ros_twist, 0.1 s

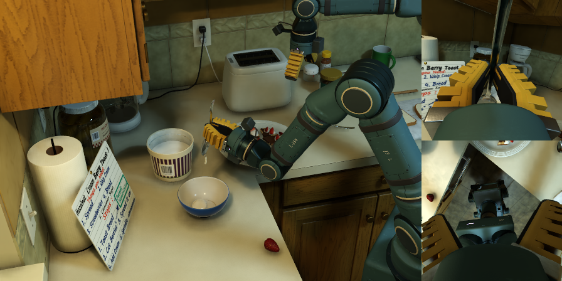R 509 -105 363, 0 0 -100, 0 -100 0, 87. L 619 196 302, 97 -1 23, -1 -100 0, 5. Camera -34 1142 1040, 47 -68 -56, -84 -55 -4

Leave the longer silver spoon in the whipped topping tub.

right_twist: {linear: {x: 0.001, y: -0.002, z: 0.000}, angular: {x: 0.00, y: 0.00, z: 0.00}}
right_gripper: {position: 0.087}
left_twist: {linear: {x: 0.015, y: 0.002, z: -0.180}, angular: {x: 0.04, y: 0.30, z: -0.02}}
left_gripper: {position: 0.000}
